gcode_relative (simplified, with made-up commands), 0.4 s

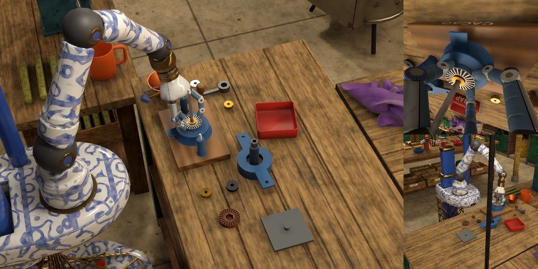R 438 150 864, 19 -29 -94, 51 84 -16, 43, tips 0 -39 147, 10 6 138, -33 19 146. Base. Camera 179 -1192 2295, 15 66 -74, 96 -27 -5

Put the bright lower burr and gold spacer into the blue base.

G91 G1 X0.2 Y-0.3 Z4.4 A0.0 B0.0 C0.0 S48.9
M100 (thumb) 0.0 -18.5 3.9
M100 (index) -3.8 -2.1 -4.7
M100 (middle) -17.7 17.1 7.0
